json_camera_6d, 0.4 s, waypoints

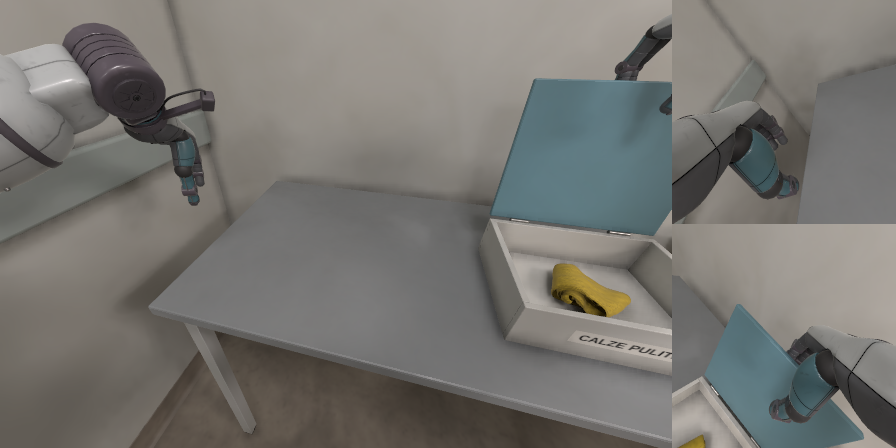R 554 -226 465, 0 80 59, -10 -59 80, 62, tips 21 18 153, 29 102 155, 6 98 154. L -305 -79 560, -1 82 58, 35 54 -76, 60, tips 21 -17 154, 30 -98 155, 6 -98 154. Base. Head -10 35. Camera 1249, 0 -82 -57
{"right": {"position": [0.554, -0.226, 0.465], "rotation": [-0.995, 0.059, -0.076, -0.096, -0.591, 0.801], "gripper": 0.062, "thumb": [0.021, 0.018, 0.153], "index": [0.029, 0.102, 0.155], "middle": [0.006, 0.098, 0.154]}, "left": {"position": [-0.305, -0.079, 0.560], "rotation": [0.935, -0.197, 0.293, 0.353, 0.540, -0.764], "gripper": 0.060, "thumb": [0.021, -0.017, 0.154], "index": [0.030, -0.098, 0.155], "middle": [0.006, -0.098, 0.154]}, "base": [0.000, 0.000, 0.000], "head": [-0.177, 0.609]}

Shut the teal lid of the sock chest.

{"right": {"position": [0.537, -0.192, 0.411], "rotation": [-0.995, 0.066, -0.079, -0.103, -0.567, 0.817], "gripper": 0.060, "thumb": [0.021, 0.017, 0.153], "index": [0.030, 0.096, 0.155], "middle": [0.006, 0.098, 0.154]}, "left": {"position": [-0.305, -0.079, 0.560], "rotation": [0.935, -0.197, 0.294, 0.354, 0.541, -0.763], "gripper": 0.061, "thumb": [0.021, -0.018, 0.154], "index": [0.030, -0.098, 0.155], "middle": [0.006, -0.099, 0.154]}, "base": [0.000, 0.000, 0.001], "head": [-0.178, 0.609]}
